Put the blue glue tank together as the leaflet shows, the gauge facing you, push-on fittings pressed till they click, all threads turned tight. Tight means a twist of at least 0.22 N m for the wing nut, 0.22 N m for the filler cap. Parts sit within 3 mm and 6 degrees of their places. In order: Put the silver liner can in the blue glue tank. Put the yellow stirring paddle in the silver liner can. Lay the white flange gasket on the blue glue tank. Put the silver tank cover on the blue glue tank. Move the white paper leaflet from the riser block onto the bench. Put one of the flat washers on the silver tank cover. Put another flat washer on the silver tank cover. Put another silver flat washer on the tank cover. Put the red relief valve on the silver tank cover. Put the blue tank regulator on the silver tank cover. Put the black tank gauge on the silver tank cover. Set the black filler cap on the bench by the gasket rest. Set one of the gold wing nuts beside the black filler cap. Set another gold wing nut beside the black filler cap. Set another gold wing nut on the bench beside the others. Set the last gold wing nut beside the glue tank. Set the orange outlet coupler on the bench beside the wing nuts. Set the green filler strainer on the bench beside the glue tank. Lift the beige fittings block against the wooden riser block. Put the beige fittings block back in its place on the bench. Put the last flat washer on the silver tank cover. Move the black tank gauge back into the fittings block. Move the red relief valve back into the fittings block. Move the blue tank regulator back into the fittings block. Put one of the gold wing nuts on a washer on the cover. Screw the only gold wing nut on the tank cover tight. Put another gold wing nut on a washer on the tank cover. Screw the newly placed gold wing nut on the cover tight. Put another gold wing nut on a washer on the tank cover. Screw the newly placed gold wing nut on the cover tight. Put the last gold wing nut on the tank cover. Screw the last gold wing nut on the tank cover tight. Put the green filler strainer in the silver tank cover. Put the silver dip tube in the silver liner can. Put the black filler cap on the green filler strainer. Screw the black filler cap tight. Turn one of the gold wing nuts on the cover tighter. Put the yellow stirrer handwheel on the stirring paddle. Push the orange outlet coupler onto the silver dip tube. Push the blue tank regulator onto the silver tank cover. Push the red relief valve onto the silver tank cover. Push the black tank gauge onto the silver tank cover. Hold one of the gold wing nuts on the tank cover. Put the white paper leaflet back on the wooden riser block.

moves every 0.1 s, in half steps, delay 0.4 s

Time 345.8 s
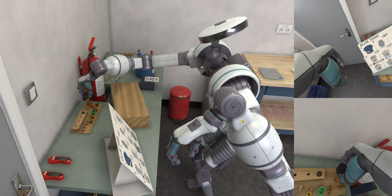C535 R406712581500600500416499554036t521530653i534586655m509586654e505687649 L536654392500600500595500532040t521473653i530412655m506412654e634685380

R589430529501492497500e528448567
R594440535499492498500e538418586
R598450544499494498500e550404596
R599468555500494496500e566412599
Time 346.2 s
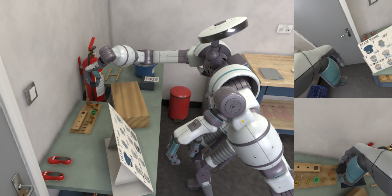C535 R420693584499600500414499551036t521530653i534586655m509586654e507681656 L536654392500600500595500532040t521473653i530412655m506412654e634685380

R596482566e574442592
R590504576498496496500e585478588
R580524584498496496500e595500585
R565534590e605502583
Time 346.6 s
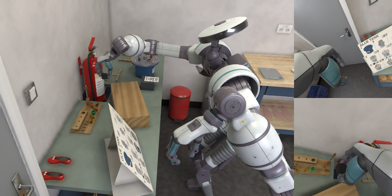C535 R439682592499600501411498546036t521530653i534586655m509586654e515667673 L536654392500600500595500532040t521473653i530412655m506412654e634685380

R552548595499498498500e607510574
R537556596
R525566596501500497500
R514566595
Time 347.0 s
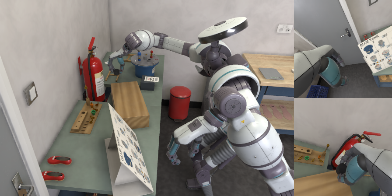C535 R456683607500600500410499544036t521530653i534586655m509586654e532660691 L536654392500600500595500532040t521473653i530412655m506412654e634685380

R506572593
R496574591
R487576589
R481578586
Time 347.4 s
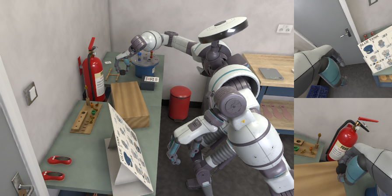C535 R464695626501600500410500543036t521530653i534586655m509586654e553661705 L536654392500600500595500532040t521473653i530412655m506412654e634685380

R477580583
R472580582
R470582578
R468586570
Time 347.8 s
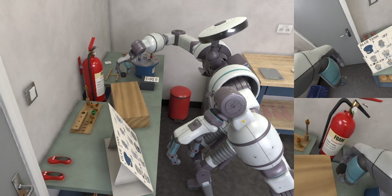C535 R462710645501600500410501543036t521530653i534586655m509586654e570660712 L536654392500600500595500532040t521473653i530412655m506412654e634685380

R468586559e500506500
R477576538
R488560516
R498538501
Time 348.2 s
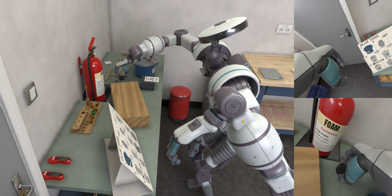C535 R457727661501600500410501543036t521530653i534586655m509586654e576661714 L536654392500600500595500532040t521473653i530412655m506412654e634685380

Rt501508499
Rt501506499i499495499m500498500
hold
R500502500
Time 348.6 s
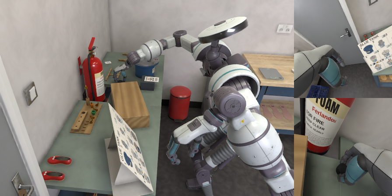C535 R453740668501600500410501543036t521530653i534586655m509586654e576663714 L535654392500600500595500532040t521473653i530412655m506412654e634685380

R500504500i500496499
R499508498
R499510498
R500512500
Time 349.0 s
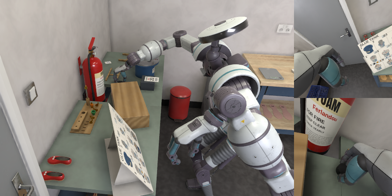C535 R453742668501600500410501543037t522529653i534586655m509586654e575663714 L536654392500600500595500532040t521473653i530412655m506412654e634685380

R500510500
R502510499
R500500500
Rt501508499i499495499m500497499
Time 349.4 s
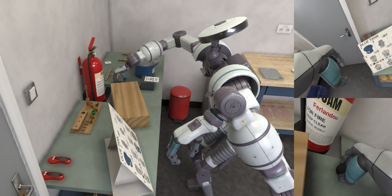C535 R453744668501600500410501543037t522529653i534586654m509586654e575664713 L536654392500600500595500532040t521473653i530412655m506412654e634685380

hold
hold
hold
hold
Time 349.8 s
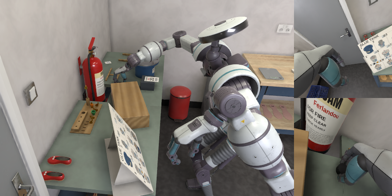C535 R453744668501600500410500543037t522529653i534586654m509586654e575664713 L536654392500600500595500532040t521473653i530412655m506412654e634685380

hold
Rt501503500i500498500m500499500
Rt500499500i500501500m500501500
hold
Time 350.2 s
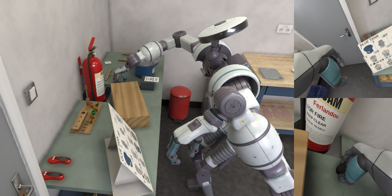C535 R453744668501600500410501543036t522529653i534586654m509586654e575664713 L536654392500600500595500532040t521473653i530412655m506412654e634685380

Ri500501500m500501500
Rt500499500i500501500m500501500
Rt500498500i500502500m500502500
Rt500494500i500505500m500506500
Rt500495500i500505500
hold
Rt500499500
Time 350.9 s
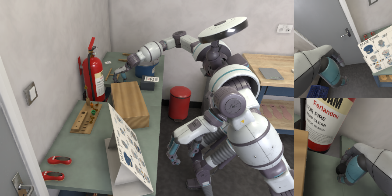C535 R453744668501600500410501543040t522527653i534588655m509587654e575664713 L536654392500600500595500532040t521473653i530412655m506412654e634685380

Rm500501500
hold
R502490499
R502478499
R500468500
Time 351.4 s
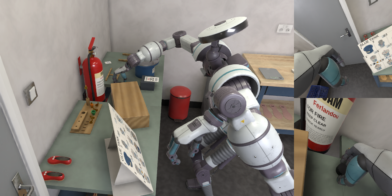C535 R453744668501600500410501543050t521522653i534593655m509593654e575664713 L536654392500600500595500532040t521473653i530412655m506412654e634685380

R500468500
R500478500
R500490500
hold
hold
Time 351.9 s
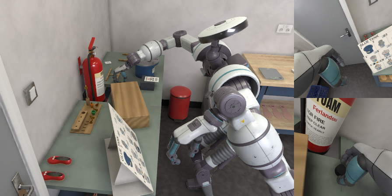C535 R453741668501600500410500543051t521522653i534593655m509594655e576663714 L536654392500600500595500532040t521473653i530412655m506412654e634685380

hold
Rt500499500i499503501m500498499
Rt500490501i497512502m499487493
Rt500478502i495522502m498469473
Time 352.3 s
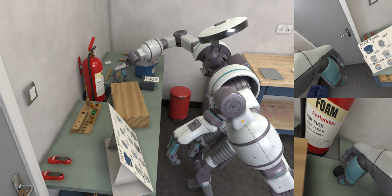C535 R453738668501600500410501543051t521522653i534593655m509594655e576662714 L536654392500600500595500532040t521473653i530412655m506412654e634685380

Rt500469499i493529498m499464450
Rt500473497i493524496m500475452
Ri492514496m501491471
Ri495506498m501498489
Rm501500493
hold
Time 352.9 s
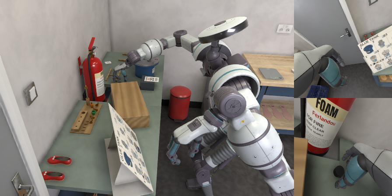C535 R453738668501600500410501543067t521502655i529615657m507563627e576662714 L536654392500600500595500532040t521473653i530412655m506412654e634685380

hold
hold
hold
hold
